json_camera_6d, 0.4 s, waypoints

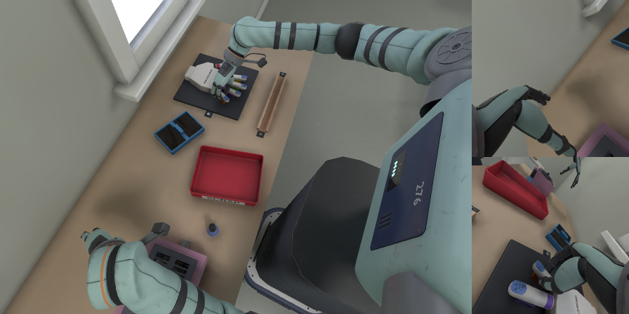R -43 -206 846, -7 44 90, -70 62 -36, 10, tips 13 28 104, 17 51 105, 3 50 105. L -243 183 525, -4 43 90, 90 42 -16, 81, tips 13 10 103, 18 -89 104, 3 -90 105. Base. Camera 1513, 5 -43 -90
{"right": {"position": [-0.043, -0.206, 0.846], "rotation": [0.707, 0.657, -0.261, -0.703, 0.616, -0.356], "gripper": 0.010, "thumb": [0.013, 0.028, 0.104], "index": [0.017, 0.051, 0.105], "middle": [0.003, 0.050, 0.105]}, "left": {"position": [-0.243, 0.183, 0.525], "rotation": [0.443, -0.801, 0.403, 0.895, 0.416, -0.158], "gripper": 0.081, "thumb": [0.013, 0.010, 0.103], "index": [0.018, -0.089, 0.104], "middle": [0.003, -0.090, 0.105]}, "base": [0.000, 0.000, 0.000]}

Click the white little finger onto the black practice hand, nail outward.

{"right": {"position": [-0.043, -0.202, 0.853], "rotation": [0.707, 0.656, -0.263, -0.703, 0.616, -0.355], "gripper": 0.000, "thumb": [0.018, 0.064, 0.084], "index": [0.016, 0.027, 0.093], "middle": [0.004, 0.038, 0.099]}, "left": {"position": [-0.244, 0.183, 0.525], "rotation": [0.443, -0.801, 0.402, 0.895, 0.417, -0.155], "gripper": 0.081, "thumb": [0.013, 0.010, 0.103], "index": [0.018, -0.089, 0.104], "middle": [0.003, -0.090, 0.105]}, "base": [0.000, 0.000, 0.000]}
